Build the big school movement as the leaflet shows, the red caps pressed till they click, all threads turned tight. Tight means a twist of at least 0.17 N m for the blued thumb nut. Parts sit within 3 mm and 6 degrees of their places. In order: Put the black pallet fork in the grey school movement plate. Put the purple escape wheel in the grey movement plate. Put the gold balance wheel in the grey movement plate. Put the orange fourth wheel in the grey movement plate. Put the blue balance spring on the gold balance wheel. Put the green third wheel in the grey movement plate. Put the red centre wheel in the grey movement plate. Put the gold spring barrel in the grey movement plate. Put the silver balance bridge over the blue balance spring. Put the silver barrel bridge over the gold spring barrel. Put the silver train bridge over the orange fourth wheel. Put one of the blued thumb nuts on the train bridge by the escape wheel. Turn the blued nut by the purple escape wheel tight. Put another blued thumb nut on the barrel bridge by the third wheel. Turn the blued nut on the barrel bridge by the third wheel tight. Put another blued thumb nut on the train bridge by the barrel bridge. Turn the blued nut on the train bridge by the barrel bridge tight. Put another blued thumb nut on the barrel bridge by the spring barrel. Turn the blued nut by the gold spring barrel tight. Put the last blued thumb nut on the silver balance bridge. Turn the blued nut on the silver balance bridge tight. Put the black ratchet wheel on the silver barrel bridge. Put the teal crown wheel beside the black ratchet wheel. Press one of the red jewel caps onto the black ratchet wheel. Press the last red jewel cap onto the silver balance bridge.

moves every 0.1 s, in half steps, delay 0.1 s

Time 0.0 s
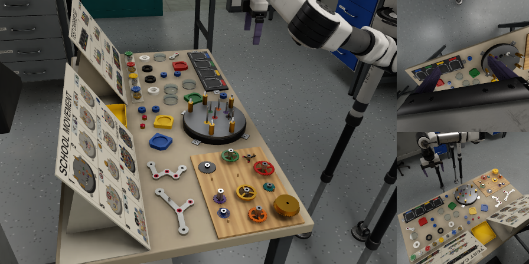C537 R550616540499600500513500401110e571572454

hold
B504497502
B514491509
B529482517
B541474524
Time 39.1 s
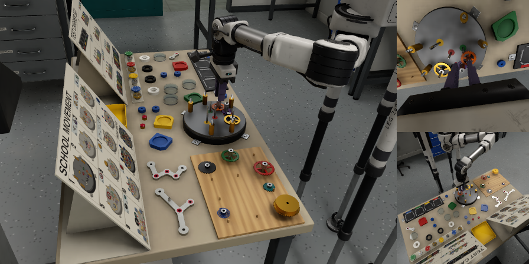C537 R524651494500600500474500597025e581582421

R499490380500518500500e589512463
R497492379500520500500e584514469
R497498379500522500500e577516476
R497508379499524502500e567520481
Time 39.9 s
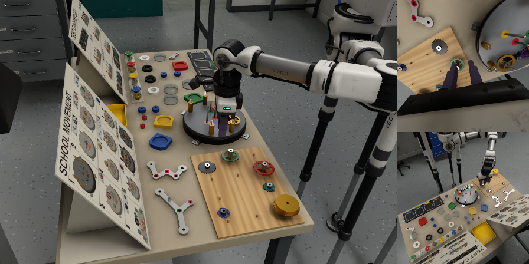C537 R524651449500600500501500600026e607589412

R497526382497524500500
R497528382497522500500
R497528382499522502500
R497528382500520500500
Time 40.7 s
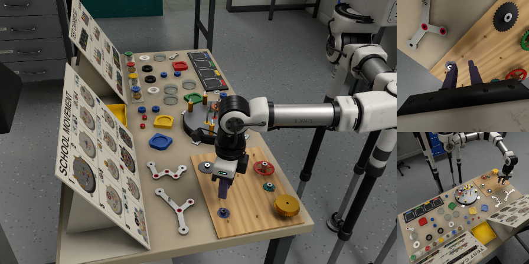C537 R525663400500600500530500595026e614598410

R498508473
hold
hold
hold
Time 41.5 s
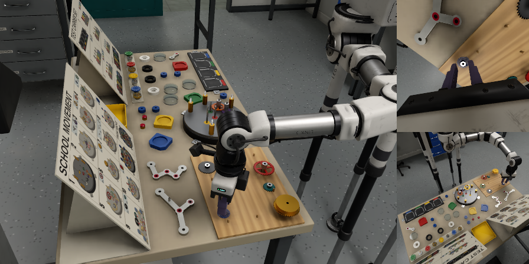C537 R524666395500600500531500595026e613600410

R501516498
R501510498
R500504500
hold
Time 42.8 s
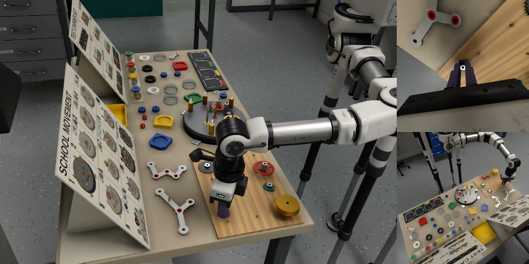C537 R524669395500600500532500595011e613602410

R500464500
R500460500
R500472500
R500488500
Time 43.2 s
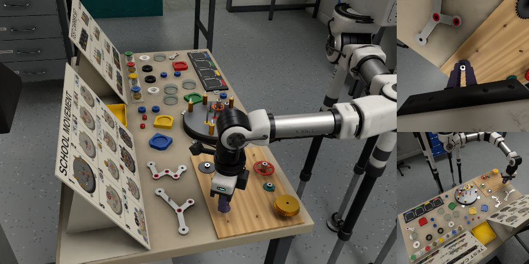C537 R524663395500600500532500595011e613598410

hold
hold
R504494534
R509486570
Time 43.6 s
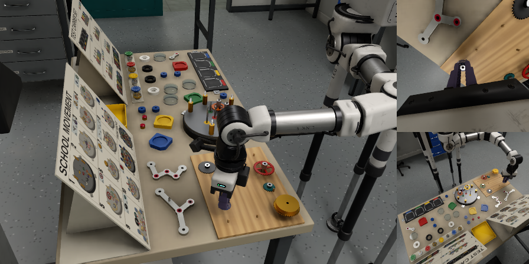C537 R524662395500600500532500595011e613598410

R513480601e520490500
R516478611503500500500
R517478616
R515476618
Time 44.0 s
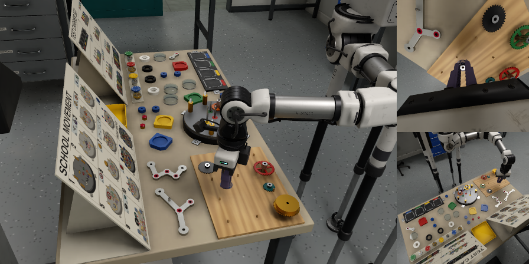C537 R526658415500600500532500595011e617595411

R517476619
R515476618
R517476616
R515476618
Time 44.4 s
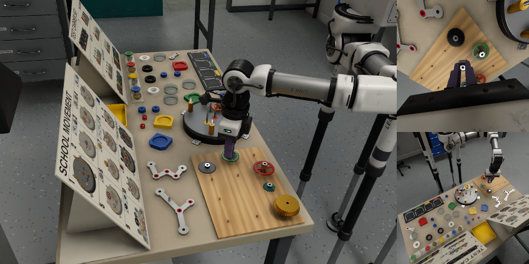C537 R529654435500600500532500595011e616591411

R515476618
R517478616
R517482616e444486510
R515488612
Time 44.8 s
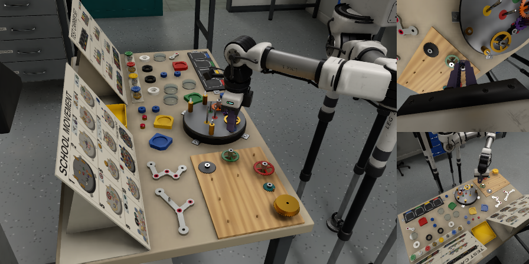C537 R531649459499600500532501595011e609587412

R513496598
R511502577
R507510553
R504514531
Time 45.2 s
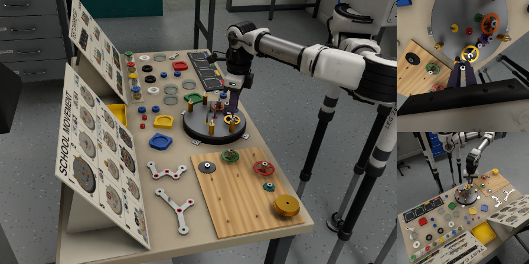C537 R534648480499600500532500595011e596584415

R502518514
R501518506
R500522503
R500528500
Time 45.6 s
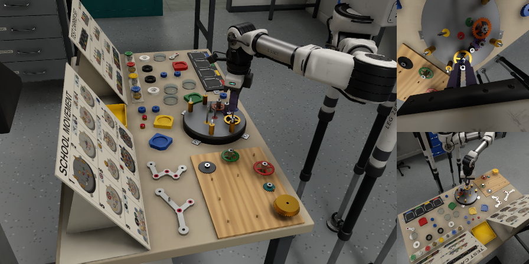C537 R534651483499600500532500595011e594585415

R500534500
R500530500
R500522500
R499512502
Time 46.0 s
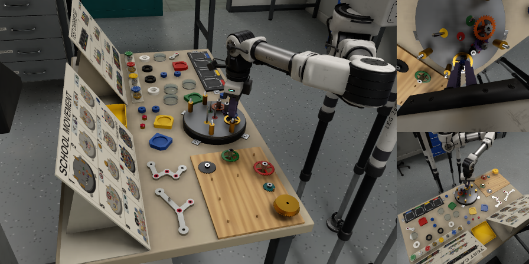C537 R534657483499600500532500595011e593588415

R499506502
hold
hold
R499502502501500498510
R499502502501500498508
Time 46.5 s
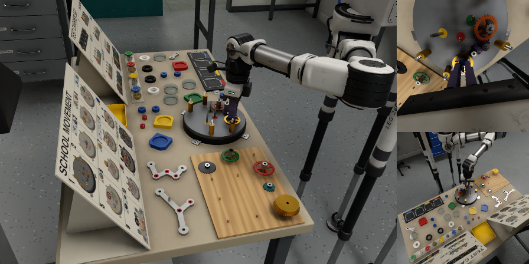C537 R534658483499600500532500595011e593588415

hold
hold
R500502500
hold
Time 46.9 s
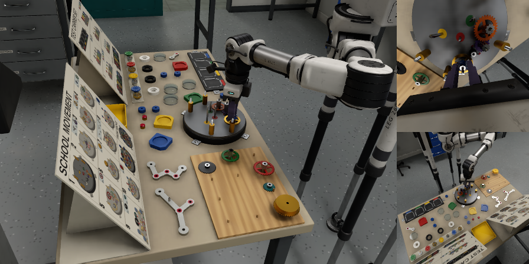C537 R534659483500600500532500595019e593589415

R501486498
R498460499
R497446490499500502507
R499452479
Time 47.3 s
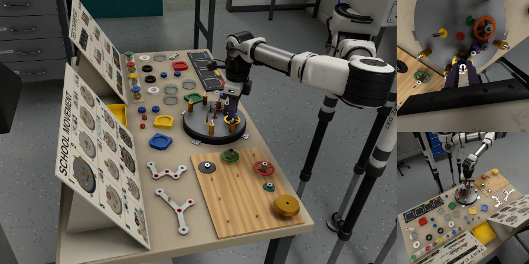C537 R534656483500600500532500595019e593587415

R497472455
R492488428
R488502407
R488512400
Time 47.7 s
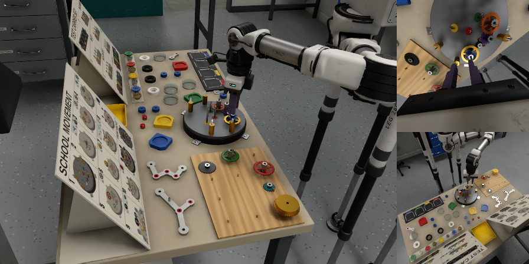C537 R534649475499600500532500595026e601584414

R489524403
R489538406
R489544416e532534492
R492538431
